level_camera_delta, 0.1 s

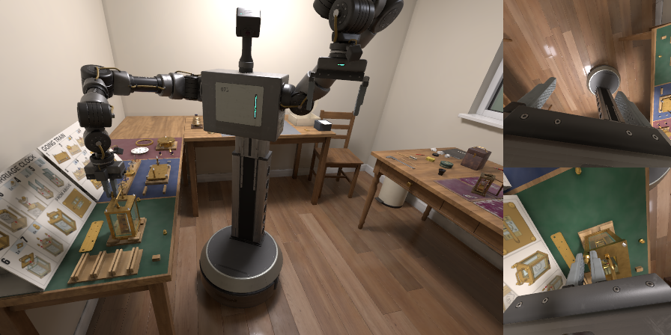R -479 494 712, 2 100 0, 99 -2 12, 13. L 222 133 629, 0 100 0, -95 0 31, 110. Base. Camera 647, 2 46 89, 100 -5 0

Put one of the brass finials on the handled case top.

R500500500502564499490 L499500500 B500500500
